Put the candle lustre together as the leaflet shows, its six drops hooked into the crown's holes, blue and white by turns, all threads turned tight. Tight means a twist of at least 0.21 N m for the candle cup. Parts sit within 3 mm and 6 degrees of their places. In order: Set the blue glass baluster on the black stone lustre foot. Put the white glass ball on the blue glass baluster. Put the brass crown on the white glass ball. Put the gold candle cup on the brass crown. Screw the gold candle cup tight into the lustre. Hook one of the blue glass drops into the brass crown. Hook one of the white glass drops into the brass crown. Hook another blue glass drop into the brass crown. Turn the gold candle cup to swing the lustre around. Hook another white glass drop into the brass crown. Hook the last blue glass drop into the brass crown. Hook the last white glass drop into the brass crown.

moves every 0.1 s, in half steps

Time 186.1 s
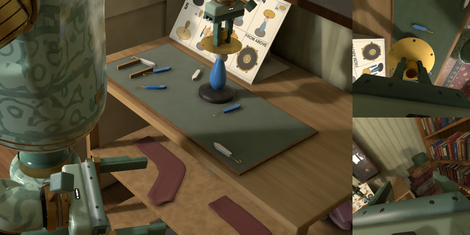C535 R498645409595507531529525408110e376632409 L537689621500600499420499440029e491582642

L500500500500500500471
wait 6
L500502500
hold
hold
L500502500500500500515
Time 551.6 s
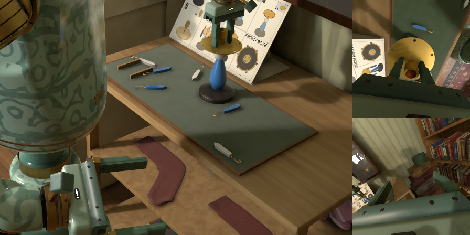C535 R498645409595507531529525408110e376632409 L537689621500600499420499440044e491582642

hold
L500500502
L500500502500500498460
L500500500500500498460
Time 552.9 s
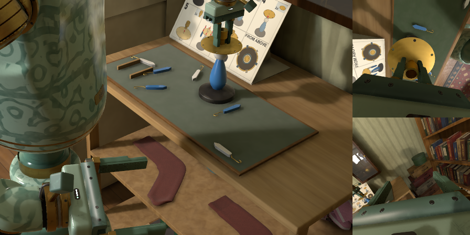C535 R498645409595507531529525408110e376632409 L537689621501600499420500440029e491582642

hold
hold
L498500500
L498500500500500500460
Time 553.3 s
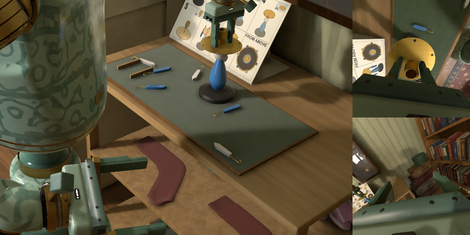C535 R498645409595507531529525408110e376632409 L537689621500600499420500440044e491581642

L500500500500500500460
L500500500500500500471
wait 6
L500502500
hold
hold
L500502500500500500515
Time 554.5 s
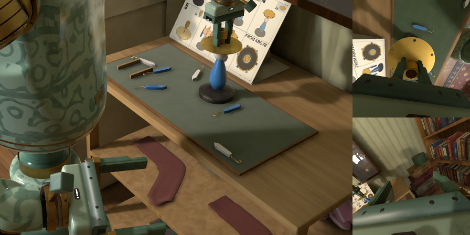C535 R498645409595507531529525408110e376632409 L537689621500600499420500440029e491582642

hold
L500500500
hold
L500500500500500500460
L500500500500500500460
L500500500500500500460
hold
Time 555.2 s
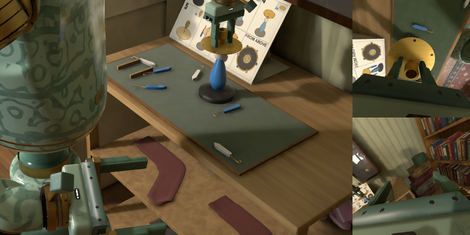C535 R498645409595507531529525408110e376632409 L537689621500600499420500440043e491581642

L498500500500500500460
L500500500500500500490
L500500500500500500490
L500500500500500500490
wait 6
L500502500
hold
hold
L500502500500500500515
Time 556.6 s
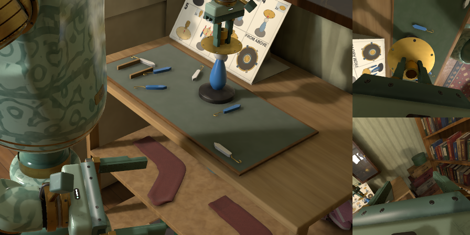C535 R498645409595507531529525408110e376632409 L537689621500600499420500440029e492581642

hold
L498500500
hold
hold
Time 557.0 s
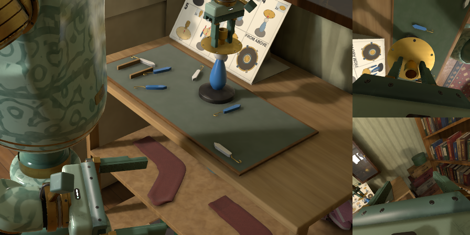C535 R498645409595507531529525408110e376632409 L537689621500600499420500440044e491581642

hold
L500500500500500500460
L500500502500500500460
L500500502500500500464
hold
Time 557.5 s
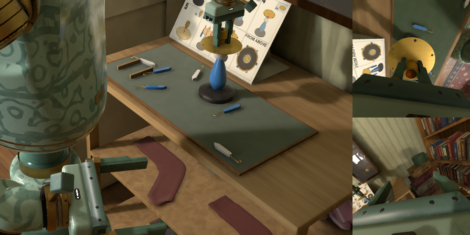C535 R498645409595507531529525408110e376632409 L537689621500600499420500440029e491581642

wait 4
L500502500
hold
hold
L500502500500500500515
hold
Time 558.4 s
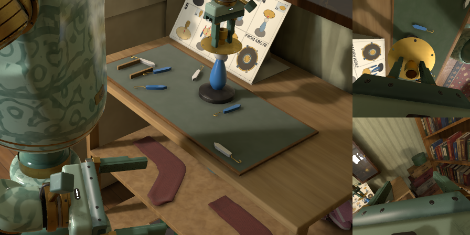C535 R498645409595507531529525408110e376632409 L537689621500600499420500440044e492581642

L498500500
hold
hold
L500500500
L500500500500500500460
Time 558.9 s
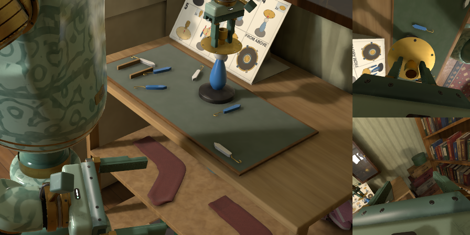C535 R498645409595507531529525408110e376632409 L537689621500600499420500440044e491581642

L500500500500500500460
L500500500500500500460
L500500500500500500490
L500500500500500500490
L500500500500500500490
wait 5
L500502500
hold
hold
L500502500500500500515
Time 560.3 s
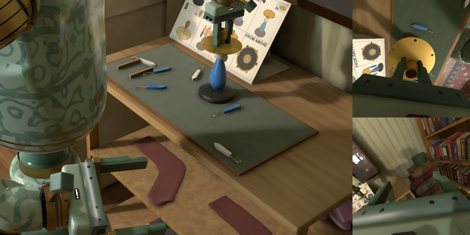C535 R498645409595507531529525408110e376632409 L537689621500600499420500440029e492581642

L500500500
hold
hold
L500500500500500500460
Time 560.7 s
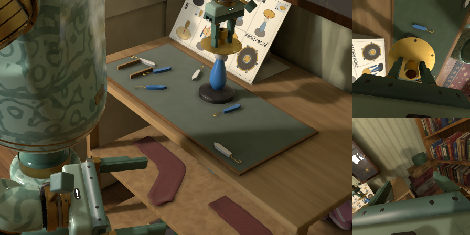C535 R498645409595507531529525408110e376632409 L537689621500600499420500440044e492581642

L500500500500500500460
L500500500500500500461
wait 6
L500502500
hold
hold
L500502500498500500515
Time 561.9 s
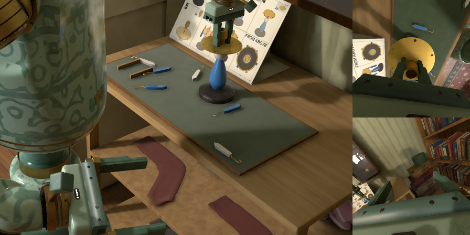C535 R498645409595507531529525408110e376632409 L537689621500600499420500440029e492581642

hold
L498500500
hold
L500500500500500500460
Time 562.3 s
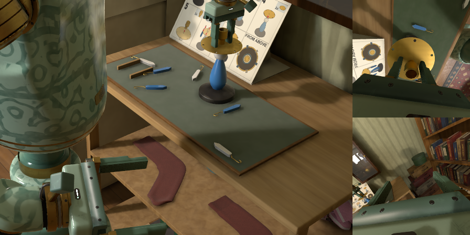C535 R498645409595507531529525408110e376632409 L537689621500600499420499440044e491582642

L500500500500500500460
L498500500500500500464
hold
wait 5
L500502500
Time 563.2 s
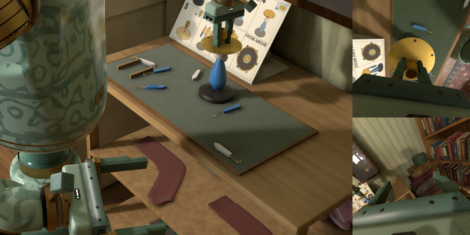C535 R498645409595507531529525408110e376632409 L537689621500600499420499440029e491581642

hold
hold
hold
L498502502500500500515
hold
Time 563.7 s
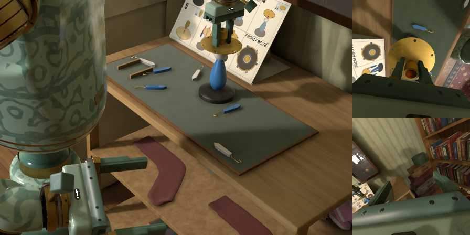C535 R498645409595507531529525408110e376632409 L537689621500600499420499440043e491582642

L500500500
L500500500
L500500500500500500460
L500500500500500500460
L500500500500500500464
